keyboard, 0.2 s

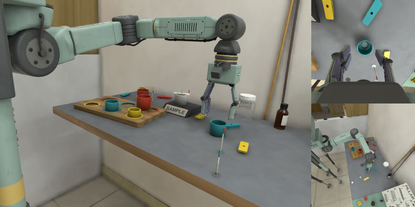R 206 195 637, 0 100 0, 83 0 -55, 68. Base. Camera 273, 2 27 96, 100 -6 0

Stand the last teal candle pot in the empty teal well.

> d9 f6 s3
